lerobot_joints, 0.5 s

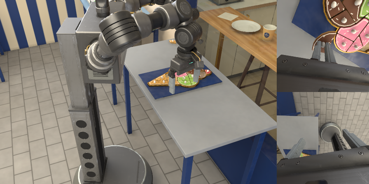R joints 157 45 -136 117 -80 41 -163, 410 -379 1285, 0 0 -100, -77 -64 0, 110. L joints 90 54 -113 93 -67 -1 -94, 497 440 928, 0 0 -100, -67 -74 0, 13. Torso joints 829. Base. Camera 317 -1295 1945, -7 79 -61, 100 7 -3
{"right_j1.pos": 157.0, "right_j2.pos": 45.4, "right_j3.pos": -136.1, "right_j4.pos": 117.2, "right_j5.pos": -79.5, "right_j6.pos": 40.9, "right_j7.pos": -162.6, "right_grip.pos": 100, "left_j1.pos": 90.4, "left_j2.pos": 54.5, "left_j3.pos": -113.1, "left_j4.pos": 93.4, "left_j5.pos": -67.5, "left_j6.pos": -1.2, "left_j7.pos": -93.7, "left_grip.pos": 11, "t1.pos": 829.0, "forward.pos": 0.0, "left.pos": 0.0, "turn_left.pos": 0.0}

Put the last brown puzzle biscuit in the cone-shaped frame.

{"right_j1.pos": 157.1, "right_j2.pos": 45.3, "right_j3.pos": -136.0, "right_j4.pos": 117.2, "right_j5.pos": -79.5, "right_j6.pos": 41.0, "right_j7.pos": -162.5, "right_grip.pos": 100, "left_j1.pos": 90.6, "left_j2.pos": 36.3, "left_j3.pos": -115.7, "left_j4.pos": 80.5, "left_j5.pos": -65.0, "left_j6.pos": 4.1, "left_j7.pos": -110.9, "left_grip.pos": 11, "t1.pos": 828.8, "forward.pos": 0.0, "left.pos": 0.0, "turn_left.pos": 0.0}
